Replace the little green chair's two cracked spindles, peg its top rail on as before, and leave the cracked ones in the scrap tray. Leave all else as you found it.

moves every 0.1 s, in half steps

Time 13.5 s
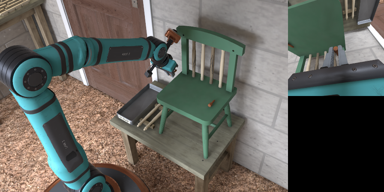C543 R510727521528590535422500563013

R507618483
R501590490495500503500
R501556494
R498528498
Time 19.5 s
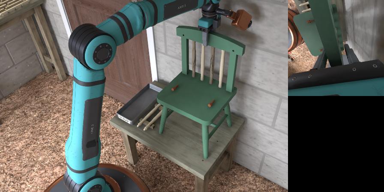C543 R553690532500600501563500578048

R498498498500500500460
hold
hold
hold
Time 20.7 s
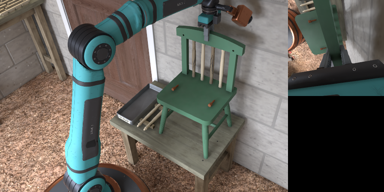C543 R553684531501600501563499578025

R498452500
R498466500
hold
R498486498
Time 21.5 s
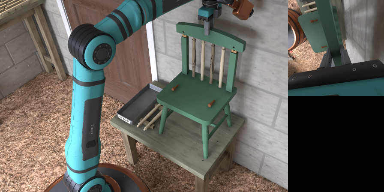C543 R553678531500600501563499578024

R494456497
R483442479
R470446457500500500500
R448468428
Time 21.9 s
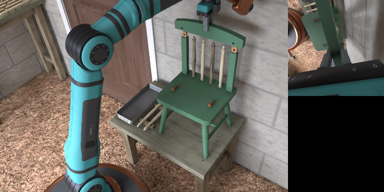C543 R551671528500600501563499578024

R433498405
R428534396
R430566399
R439592408
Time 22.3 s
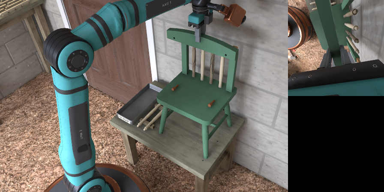C543 R541675515500600501563499578024

R443606417
R447612421
R447614423
R449616424
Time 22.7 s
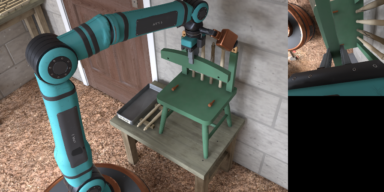C543 R532695501500600501563499578024

R448616426
R452620430
R457624437
R467630453
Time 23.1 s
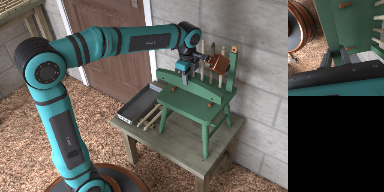C543 R525715490500600501563499578024

R478628469
R486614482
R493592491
R495566495
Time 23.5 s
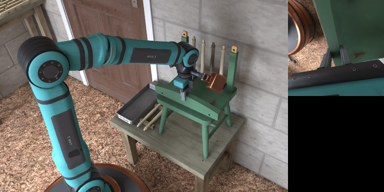C543 R523731488500600500563500578024

R496548497
R498528500
hold
R498502500
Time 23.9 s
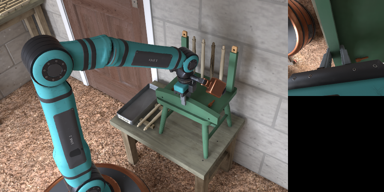C543 R523738487500600500563500578024

hold
hold
R498500500500500500524
hold
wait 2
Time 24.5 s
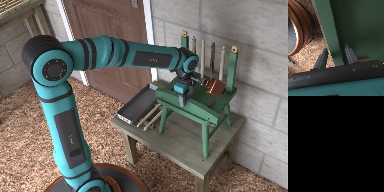C543 R523738488500600500563500578048

R498480498
R498454498
R498418500500500498500
R499390504503496494500
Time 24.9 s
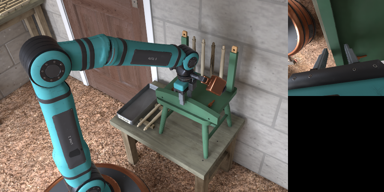C543 R523735487500600500563500578048

R503386510506488487500
R505406519512480475500
R506432525515474468500
R508454529518470462500
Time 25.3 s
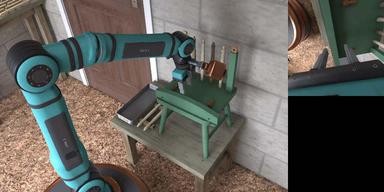C543 R524718490510599505555490583048

R508464531516468460500
R507470533516468460500
R507470533516468460500
R507470533514468460500
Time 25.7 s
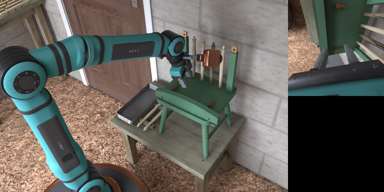C543 R525713495528594517537473589048

R507470533514466460500
R505470535512468457500
R505470535512468457500
R505472535510468457500
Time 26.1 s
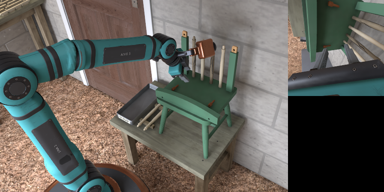C543 R527709501544585529513462592048

R507472535510468457500
R507474537508468457500
R506474539508468457500
R504474541508470457500
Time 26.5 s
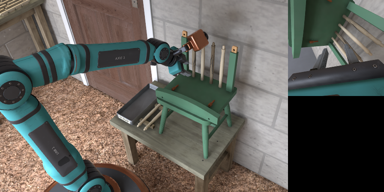C543 R528705507556572541488458590048

R504474541506470456500
R504478543506470456500
R504480545505470454500
R505484547505470454500
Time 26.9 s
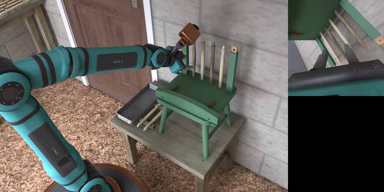C543 R529702513564556553464462585048

R505486549505472454500
R505488551505472454500
R505492551503474454500
R504496553503476452500
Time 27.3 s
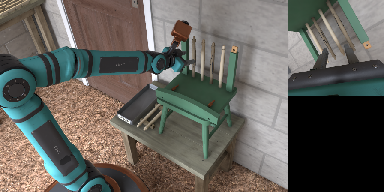C543 R530700520567541562445470578048

R504496555503476452500
R504498555503476452500
R506504555505478452500
R508512558509478453500
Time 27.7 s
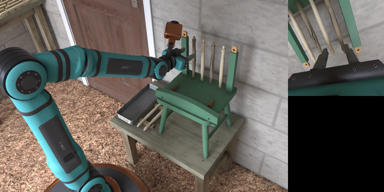C543 R531700530566521572429488569048

R511524552512484457500
R514538544515490466500
R512538528513494478500
R508526515
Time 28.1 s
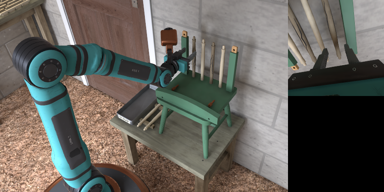C543 R534705537563503577423499563048

hold
R500500500502500498500
hold
hold
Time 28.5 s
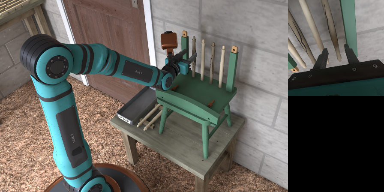C543 R534706538563500578422500563048

R498498500
R498504500500500500481
R500516502
R506522511
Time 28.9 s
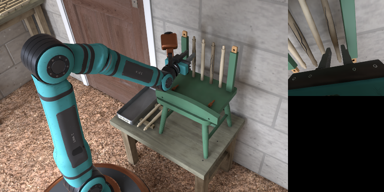C543 R534708538563500578422500563029

R517518523
R524508532
R527500536
R522498529
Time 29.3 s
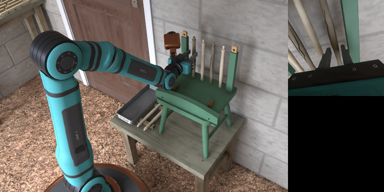C543 R538710543563500578422499563029

hold
hold
hold
hold
R498498500500500500471
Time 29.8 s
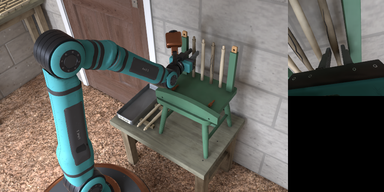C543 R539710545563500578422500563029

hold
hold
hold
R498484500
R498458498
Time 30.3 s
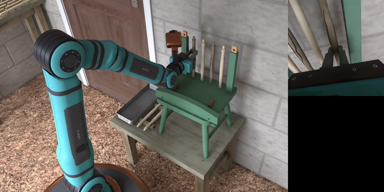C543 R539710545563500578422500563016

R498436498
R498422498
R498434498
hold
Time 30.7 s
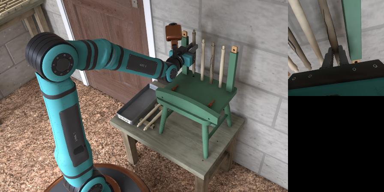C543 R539700545563500578422500563016

R498478498
hold
hold
hold
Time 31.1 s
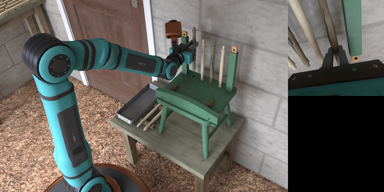C543 R540698545563500578422499563016

hold
R476494482498500500500
R451490464496500501500
R413488457491498507500
R384488463488494512500
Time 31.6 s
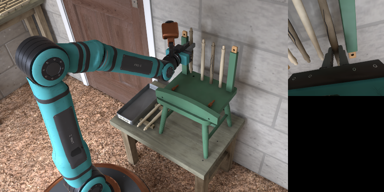C543 R534697541563502578422500563016

R367494499483490522500
R358502532478486529500
R360512560473484534500
R364524571470484536500
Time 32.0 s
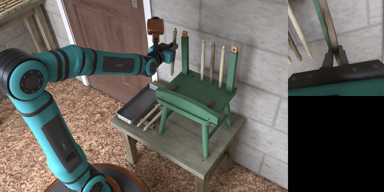C543 R513697543557518580419496559016

R376540571466486536500
R389554567464488537500
R404572559462490537500
R417584555460492537500
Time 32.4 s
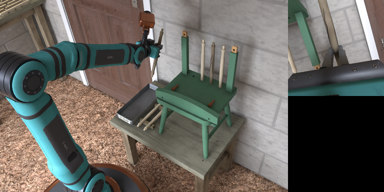C543 R496705554546543578417490555016

R428598550459494534500
R436604547457496532500
R439608544457498530500
R444608540457500530500
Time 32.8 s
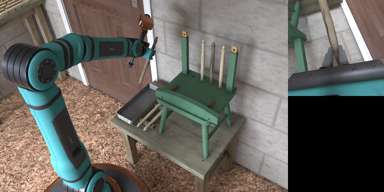C543 R486721562534567566418488555016

R446612537455500530500
R448614535455500530500
R451622533454500528500
R453628532454500526500
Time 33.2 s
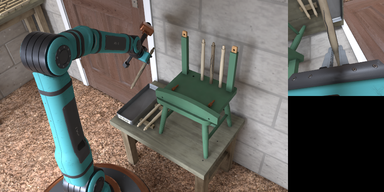C543 R478739568523585548420488559016

R455636528454500526500
R458642524454500524500
R463646521458500522500
R467648517461500519500
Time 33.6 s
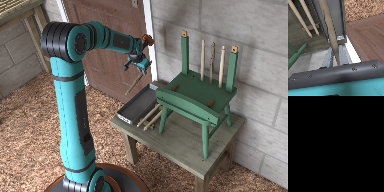C543 R471761572511596525421493561016

R472648514463500517500
R474644512466500513500
R478624509472500512500
R483596508478500509500
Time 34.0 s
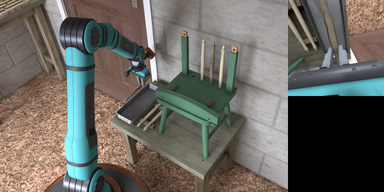C543 R467784575503600506422498562016

R490558503487500506500
hold
R498508500
hold
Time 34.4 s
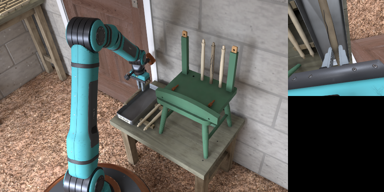C543 R466791575500600500422500562016

hold
hold
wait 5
R502526500
R502556500498502500500
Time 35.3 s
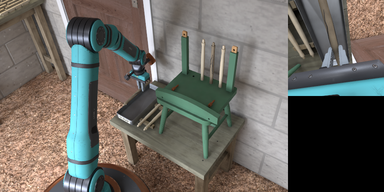C543 R466792575500600501422500562016

R502592498
R500606498
R500596498
R500574498
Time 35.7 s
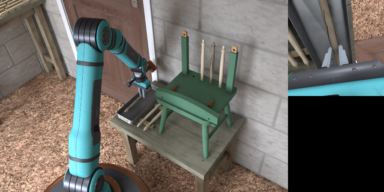C543 R466807575500600499422500563016

R500542500
hold
hold
hold
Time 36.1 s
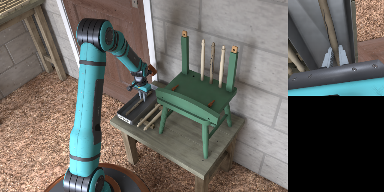C543 R466813575500600500422500563016

hold
R498498498500500498513
hold
hold
R500498498500500500500
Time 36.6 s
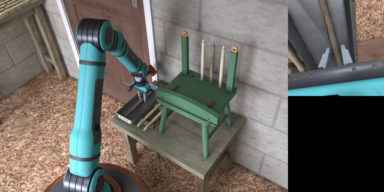C543 R466813575501600500422501563029

R500484500
R500460500
R505428495
R513400484
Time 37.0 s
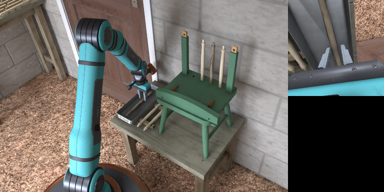C543 R466809575500600499422501563029

R530400460
R551426429500502500500
R571458403
R581482391500502500500
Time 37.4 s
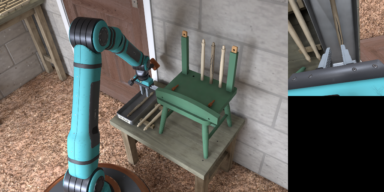C543 R473796567500600500422500563029

R576490398500502500500
R563494414
R543496440
hold
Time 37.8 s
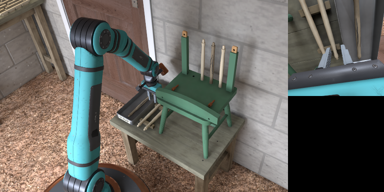C543 R483795552500600500423500564029

R508498485
hold
hold
hold
R500516498
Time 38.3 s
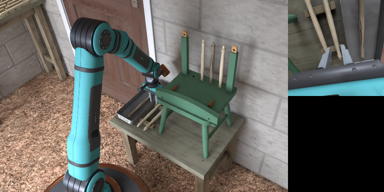C543 R484795551500600500423500564029

R500538498502500500500
R500562498502498500500
R500574500
R498570500
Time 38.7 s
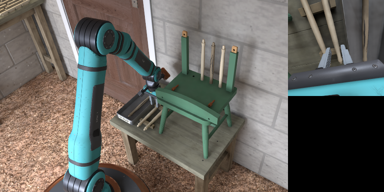C543 R485803551500600500423500563029

R498556500
R498534498
hold
hold
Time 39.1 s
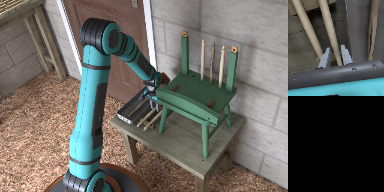C543 R485810551500600501422500563029

hold
hold
R498498500500500500471
hold
hold
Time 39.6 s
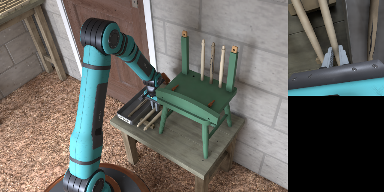C543 R484810551500600501422500563016

hold
R500482498
R500456500
R500418502
R497384504505498497500
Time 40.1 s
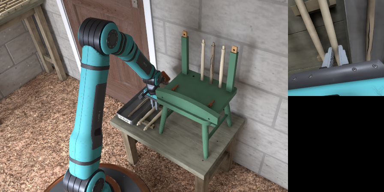C543 R485806551500600501422500563016

R495358507511496492500
R494346513520496487500
R493342517529496484500
R493342519533496483500
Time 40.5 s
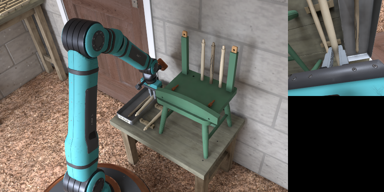C543 R484784552506599509421499562016

R495342518537494481500
R500342516540494478500
R504342515542496476500
R508346511544496474500
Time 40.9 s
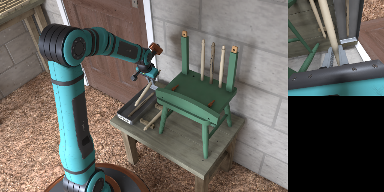C543 R484759555516594529419496559016

R513352506544496474500
R518360503545496472500
R522366499545498472500
R525370496547498470500
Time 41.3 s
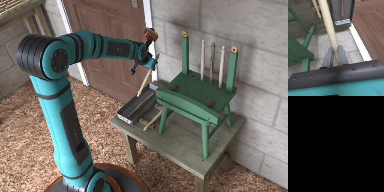C543 R486737556528582551417494556016

R527376492547498470500
R528380490547498470500
R534382487545500470500
R539386483545500470500
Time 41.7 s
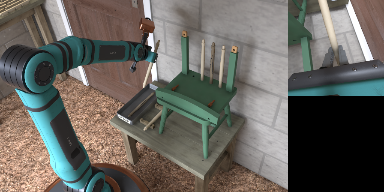C543 R491719555539561569416493553016

R550392475543502470500
R562400467543504468500
R581416455541508468500
R601432444539512467500
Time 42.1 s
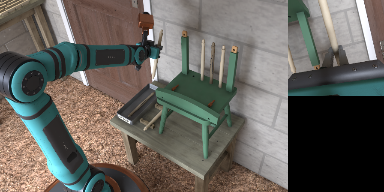C543 R499703551548537580416495553016

R619452433537516467500
R632470426533518468500
R638484439528518472500
R644494469524516475500
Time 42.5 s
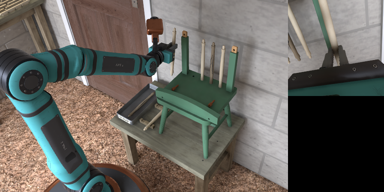C543 R518697541558513580419499559016

R633510501519512481500
R613524529514508486500
R580536536
R545542527
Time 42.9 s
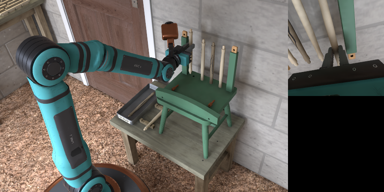C543 R537699543563501578422500563016

R519536511502500498500
R506524501
hold
hold
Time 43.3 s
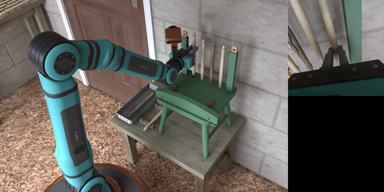C543 R539704545563500578422500563016

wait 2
R496498499
R496502501
R496506501
R496510501
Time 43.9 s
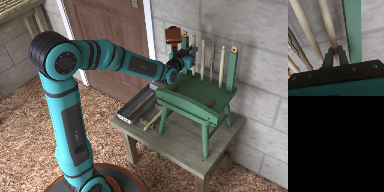C543 R539705545563500578422500563016

R498510500
R498510498
R498510498
R498512498
